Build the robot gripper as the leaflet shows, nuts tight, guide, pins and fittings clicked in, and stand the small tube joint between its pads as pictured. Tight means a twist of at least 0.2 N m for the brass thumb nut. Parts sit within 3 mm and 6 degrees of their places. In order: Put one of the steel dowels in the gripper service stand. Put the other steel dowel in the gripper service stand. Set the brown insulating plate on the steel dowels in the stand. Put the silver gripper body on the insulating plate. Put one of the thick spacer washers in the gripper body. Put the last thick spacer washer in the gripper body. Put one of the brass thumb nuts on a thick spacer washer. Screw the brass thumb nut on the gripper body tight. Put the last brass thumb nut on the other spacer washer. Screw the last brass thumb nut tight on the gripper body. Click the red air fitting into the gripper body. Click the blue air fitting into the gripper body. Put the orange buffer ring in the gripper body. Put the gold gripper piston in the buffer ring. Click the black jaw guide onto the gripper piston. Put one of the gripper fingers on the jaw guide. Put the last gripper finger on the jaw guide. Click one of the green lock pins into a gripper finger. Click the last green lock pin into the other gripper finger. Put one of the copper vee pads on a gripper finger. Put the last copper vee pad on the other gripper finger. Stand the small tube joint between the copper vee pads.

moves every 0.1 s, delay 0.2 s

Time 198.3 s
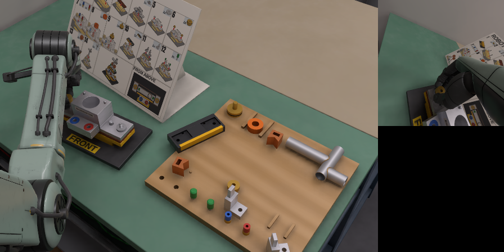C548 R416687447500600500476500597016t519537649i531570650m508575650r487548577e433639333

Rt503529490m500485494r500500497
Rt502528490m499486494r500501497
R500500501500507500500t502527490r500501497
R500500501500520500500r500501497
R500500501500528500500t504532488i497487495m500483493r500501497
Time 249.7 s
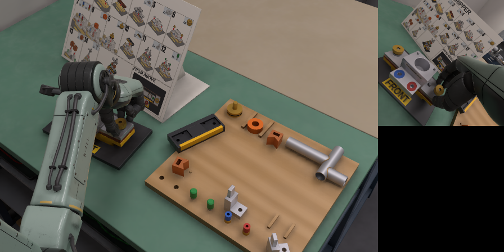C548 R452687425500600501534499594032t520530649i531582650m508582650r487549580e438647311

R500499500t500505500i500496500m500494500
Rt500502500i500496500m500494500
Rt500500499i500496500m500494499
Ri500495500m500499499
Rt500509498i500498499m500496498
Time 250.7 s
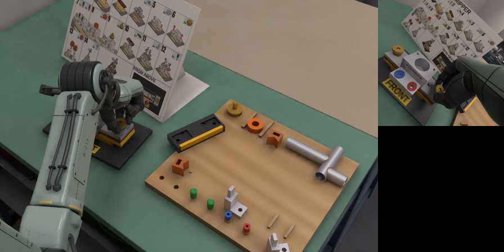C548 R452686425500600501534499594017t520538649i531575649m508573650r487549577e438647311

Rt502527490i498488496m500487494r500500497
Rt503531488i498486495m500485493r500501497
R500500501500501500500t502525491i498489496m500487494r500501497
R500500501500507500500r500501497
R500500500500513500500t503529489i498487496m499486494r500501497
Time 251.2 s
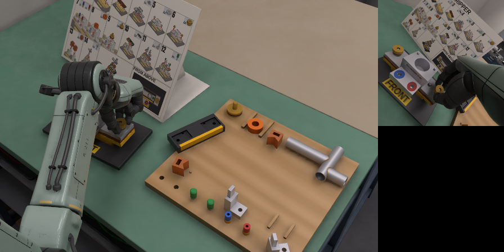C548 R452687425500600500534499594016t520538649i531574649m508573650r487549572e438647311

R500500500500516500500t504533487i498486495m499484492
R501500500500518500500t505531488i498487496m499484493r500501498
R501500499500518500500t506532487m499483492r500501499
R501500499500517500500t508536485i497486495m498481491
R501500499499517500500t510535486
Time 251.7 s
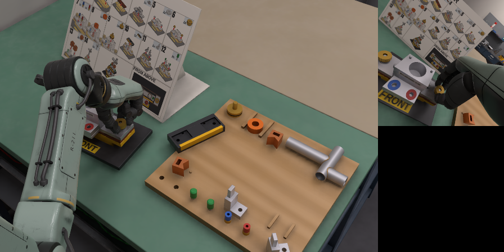C548 R452687425500600501558499582016t516538648i532573649m509574650r487551568e436646313

R502499499499516500500
R502499499500511500500t512534486i496485494
hold
Rt515534486
hold
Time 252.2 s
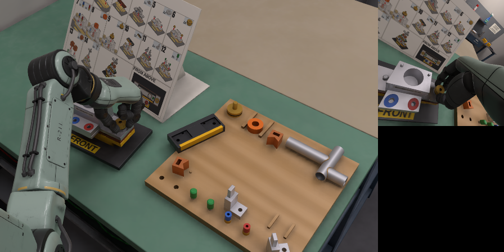C548 R452687425500600501576499565014t513540648i532572649m506572650r487551568e435645317

Rt512526491i497489496m500486494
R501499500t504509498i499496499m500495498
R501500501499500500500t499500500i500501500m500501500
R501500501499496500500t500499500
R500500500500491500500i500501500m500501500
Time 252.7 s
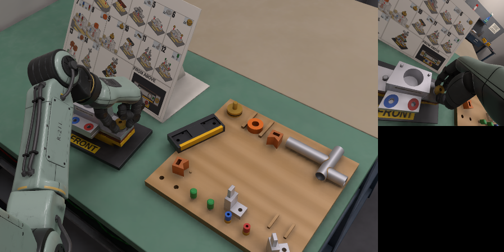C548 R452687425500600501576500565015t513539648i532573649m506573650r487551568e435645317

R500500500500489500500i500501500m500501500
R500500500500489500500t501499499i500503500m500503500
R499500500500489500500t502494500i499508500m500507500r500499503
R499500500500488500500t505493500m501506500r500497507
R500500501500488500500t505495501i499504501r500497508
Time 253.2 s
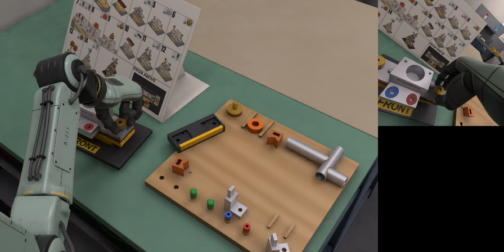C548 R452687425500600500563500577022t513535648i532576649m506576650r487551568e436646315

R500500500500490500500t504499501i499500501m501501500r500499507
R500500500500494500500r500500505
Rt501501500m501500500
R500500500r500500502
Rt501503500i500497500m500498500
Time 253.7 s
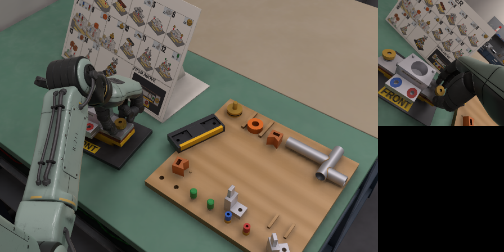C548 R452687426500600500549500587032t519530649i531581650m508581650r487549578e437646313

Rt501505500i500494500m500495500
Rt500505500i500494500m500495500
Rt500505500i500494500m500494500
Rt500499500i500494500m500494500
Rt500499500i500493500m500499500
Rt501508498i499496499m500496498
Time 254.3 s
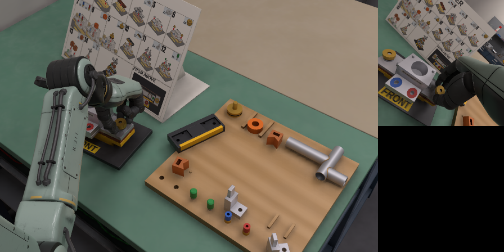C548 R452687426500600500550500587021t519535649i531575650m508576650r487549580e437646313

Rt502523493i498491496m499490495r500500497
Rt504535487i497486493m499484492r500500496
Rt503529490i498487495m499487494
Rt503525492i498488496m500488495r500500497
R500499500t503528490i497486495m500486494r500500497
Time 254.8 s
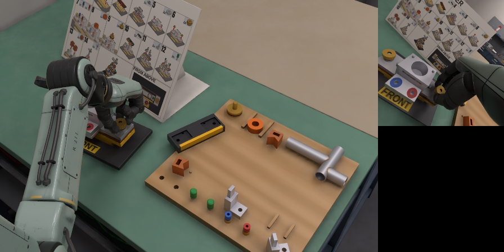C548 R452687426500600500550500587017t519537648i531572650m508574650r487549577e437646313

Rt503525492i497488496m500488495r500500497
Rr500501497
Rr500501497
hold
R501500499500505500500t503525491r500501497
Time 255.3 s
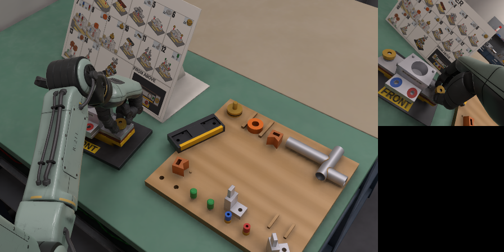C548 R452687426500600500550500587017t519537648i530572650m508574650r487549572e437646313

R501500499500509500500
R502499499500511500500t503528490i498486495m499486494r500501498
R503499498500512500500t505532488i498484494m499483493r500501499
R503500498500512500500t506535486i497483493m499481491
R503500497500512500500
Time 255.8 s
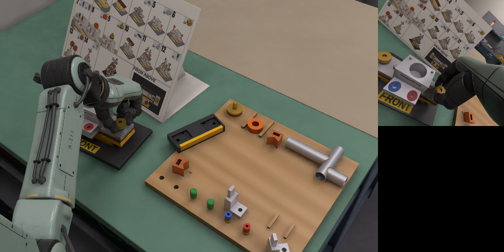C548 R452687425500600500558500581017t518537648i531572650m508575650r487551568e436646314

R504499496500512500500
R504500496499511500500t508535486m497480491
R504500496499508499500
hold
hold
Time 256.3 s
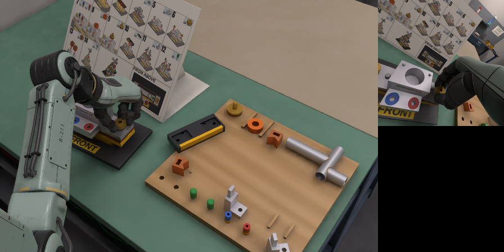C548 R452687426499600501574500567016t517538648i531570649m510576650r487551568e435645316

R505499496
Rt506526491i497488496m500485494
R503499498t502509498i499496499m500495498
R502499499t499500500i500501500m500501500
R501500500t500500499
R500500501t500500499i499501500m500501500
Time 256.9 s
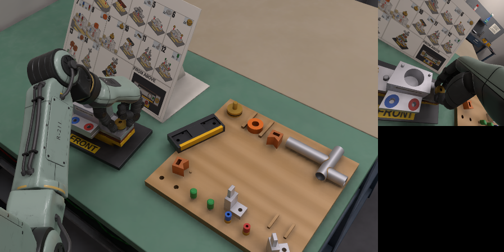C548 R452687425500600500576499565016t518538648i532571650m508575650r487551568e434645317

hold
Rt501499500i500503500m500503500
Rt501495500i500508499m500507499r500499503
Rt502494500i499510499r500498507
Rt502496500i499506500m500503499r500497508
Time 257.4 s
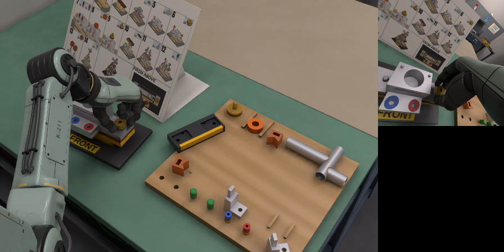C548 R452687426500600500576499565022t517535648i532574650m508577651r487551568e434645318

R500498500t501499500r500499507
R500489500m500499500r500500505
R499478500t500501500r500500503
R494470503500496500500
R488468507500492500500
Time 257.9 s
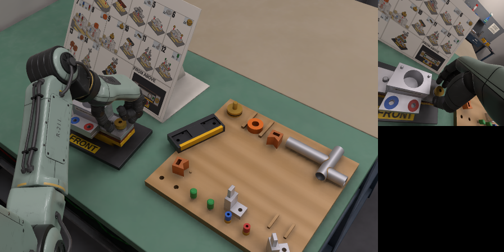C548 R452685426500600500576499565034t519530648i531582650m508583649r487549578e434645318

R482470511500487500500
R476475514499483500500
R474486516499482500500
R473496516500482501500
R473502515500482501500
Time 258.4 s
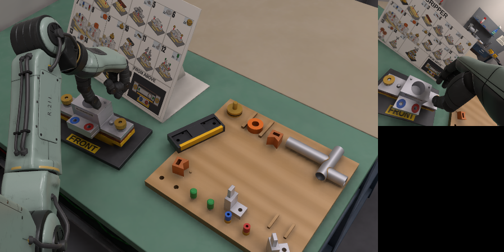C548 R444669430501600500563499578033t519530648i531582650m508582650r487548579e433643324

R474502515500482501500
R474504515500482501500
R474507515501482500500
R474514516501482500500
R474521515501483501500
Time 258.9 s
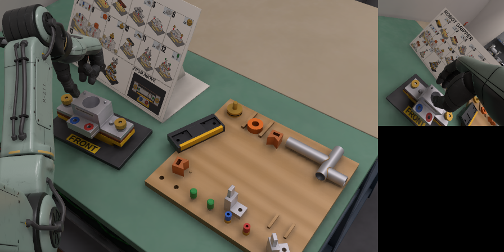C548 R429669439500600499532501595033t519530648i531582650m508582650r487548579e431641329

R479526512500486501500
R485526509500490501500
R493517504501494501500
R498506500
hold
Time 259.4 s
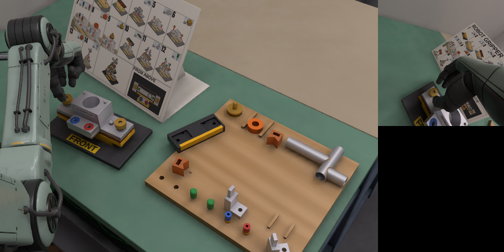C548 R417679447501600499504501600033t519530648i531582650m508582650r487548579e430639333

hold
R501507500
R500513501
R500514500
R500510500
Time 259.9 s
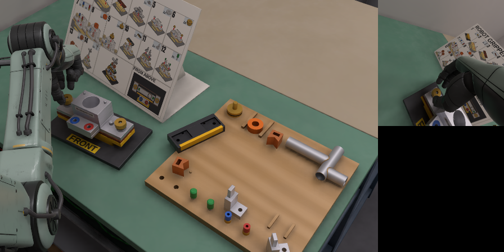C548 R417682447500600500502500600033t519530648i531582650m508582650r487548579e430639332

R500506499
hold
hold
Ri500499500m500499500
Rt500503500i500496500m500496500
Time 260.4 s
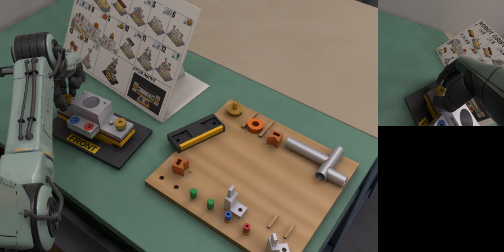C548 R417687447500600500503500600032t519530648i531582650m508582650r487548579e430639331

hold
Rt500503500i500496500m500496500
Rt500503500i500496500m500496500
Ri500496500m500496500
Rt500503500i500496500m501500500
Rt500500501i500496500
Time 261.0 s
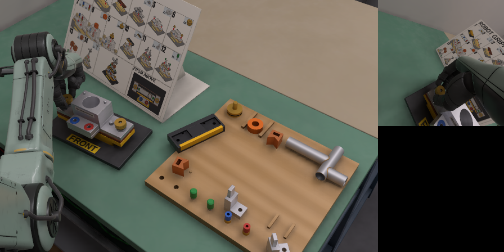C548 R417687447500600500503500600023t520534648i531576650m508577650r487548579e430639331

Rt500498500i500496500m500501500
Rt500501500i499500500m500499500
Rt501512497i499495498m499494498r500500499
Rt501518495i499493497m499491497r500500496
Rt501518495i499492497m499491497
Rt502520494i498491497m500490496r500500496
Rt502523492i498489496m500488495r500500497
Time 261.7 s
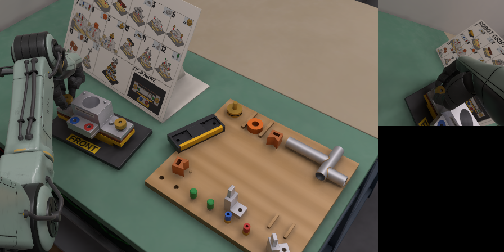C548 R416687447500600500503500600017t520537648i531572649m508576650r487548577e430639331

Rt502523492r500500497
Rt501525492i498488496m499487495r500501497
R501499500500501500500t501525491i498487496m499486494r500501497
R502499500500506500500t501526491r500501497
R503500500500510500500t502528489i497486495m500485493r500501497
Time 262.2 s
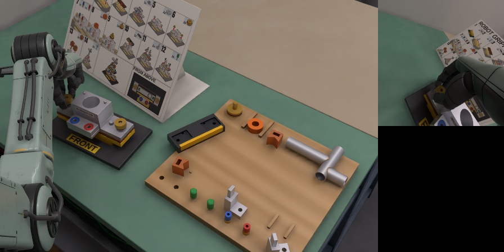C548 R416687447500600500503500600016t520538648i531571649m507575650r487549571e430639331

R503500500500512500500t502532487i497485494m500483492
R504500500500513500500t503533486i497484494m499482492r500502498
R505500500500513499500i497485494m499482492
R506499499500513499500t505533486
R506500499500513499500
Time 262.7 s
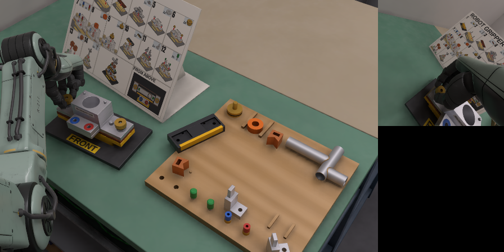C548 R416687447499600500522500598015t518538648i531570649m508576650r487551567e429639331

R507500498499513499500
R508499498499509500500
Rt509533487m498480491
hold
R508500498500501499500
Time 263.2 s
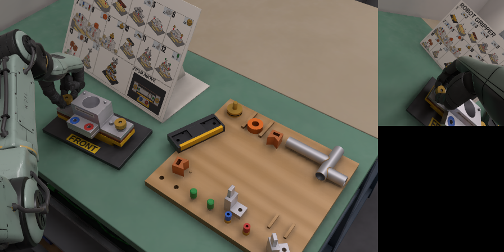C548 R416687447499600500539500592015t515539648i531569649m508576650r487552567e426638333

hold
hold
R506500499t508525491i497489496m500486494
R504500500t503509498i499496499m500495498
R503500500t500499500i500501500m500501500
R502500501
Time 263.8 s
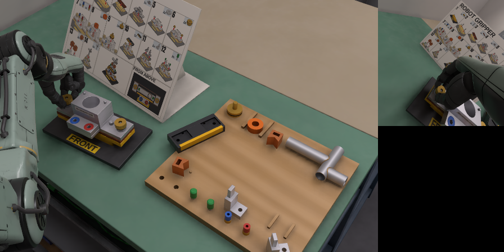C548 R416687447500600501539499592015t516539648i531569649m507575650r487552567e426638333

Ri500501500
Rt501501500i500501500m500501500
R500500500t501499500i500503500m500503500
Rt502495500i500509500m500507500r500498504
Rt503494500i499510500m501505500r500497507
